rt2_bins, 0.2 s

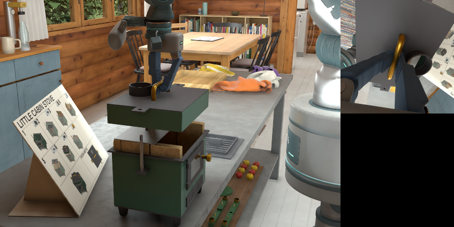R 569 210 328, 1 0 -100, 95 -30 1, 6. Base. Camera 479 1291 590, 5 -96 -29, -100 -5 0

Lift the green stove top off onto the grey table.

0 128 128 128 128 128 128 254 128 128 128
